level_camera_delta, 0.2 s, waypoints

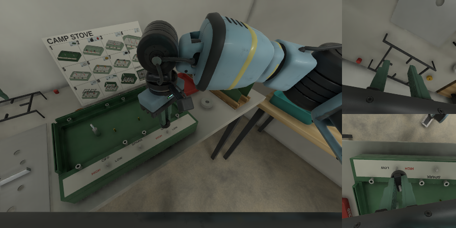R -19 308 248, 1 100 2, -67 3 -74, 11. L -598 302 329, -22 95 21, -67 1 -74, 36. Base. Head 0 49. Camera 1321, 0 76 66, 100 0 0

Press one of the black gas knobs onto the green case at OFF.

R500500501500500500489 L500500500499501500500 B504557416 E501500
